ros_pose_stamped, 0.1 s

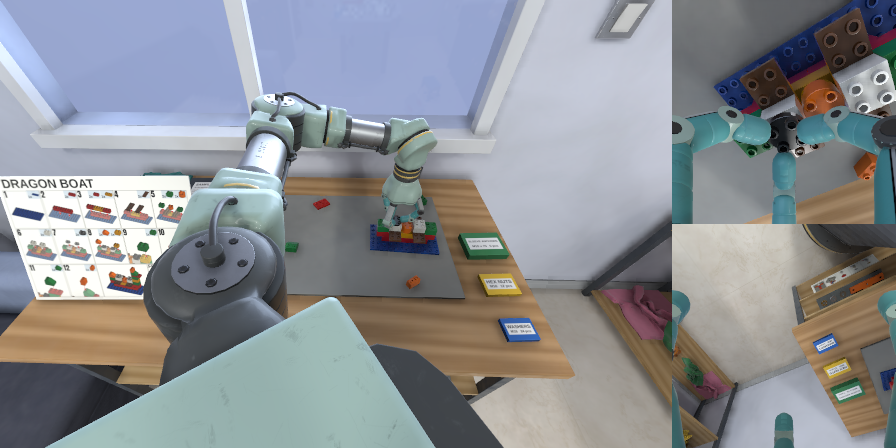R 426 -153 382, 0 0 -100, 0 100 0, 142, tips 0 -82 147, 71 41 147, -71 41 147. L 468 434 85, -1 0 -100, 81 -59 -1, 23, tips 0 19 132, 17 -10 132, -17 -10 132. Base. Head 59 46. Camera 67 71 611, 35 60 -72, 86 -51 0
right_pose: {position: {x: 0.4259, y: -0.1532, z: 0.3823}, orientation: {x: 0.000, y: -1.000, z: 0.000, w: 0.001}}
right_gripper: {position: 0.1421}
right_thumb: {thumb_x: 0.0000, thumb_y: -0.0818, thumb_z: 0.1467}
right_index: {index_x: 0.0707, index_y: 0.0408, index_z: 0.1467}
right_middle: {middle_x: -0.0707, middle_y: 0.0408, middle_z: 0.1467}
left_pose: {position: {x: 0.4684, y: 0.4343, z: 0.0854}, orientation: {x: -0.891, y: -0.453, z: 0.006, w: 0.004}}
left_gripper: {position: 0.0227}
left_thumb: {thumb_x: 0.0000, thumb_y: 0.0193, thumb_z: 0.1323}
left_index: {index_x: 0.0169, index_y: -0.0096, index_z: 0.1316}
left_middle: {middle_x: -0.0169, middle_y: -0.0096, middle_z: 0.1317}
base: {forward: 0.0000, left: 0.0000, turn_left: 0.000}
head: {pan: 1.035, tilt: 0.802}

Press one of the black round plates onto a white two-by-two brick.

right_pose: {position: {x: 0.4258, y: -0.1533, z: 0.3824}, orientation: {x: 0.000, y: -1.000, z: 0.001, w: 0.000}}
right_index: {index_x: 0.0707, index_y: 0.0408, index_z: 0.1468}
left_pose: {position: {x: 0.4689, y: 0.4345, z: 0.0867}, orientation: {x: -0.891, y: -0.454, z: 0.006, w: 0.003}}
left_gripper: {position: 0.0216}
left_thumb: {thumb_x: 0.0000, thumb_y: 0.0203, thumb_z: 0.1319}
left_index: {index_x: 0.0169, index_y: -0.0100, index_z: 0.1317}
left_middle: {middle_x: -0.0169, middle_y: -0.0100, middle_z: 0.1317}
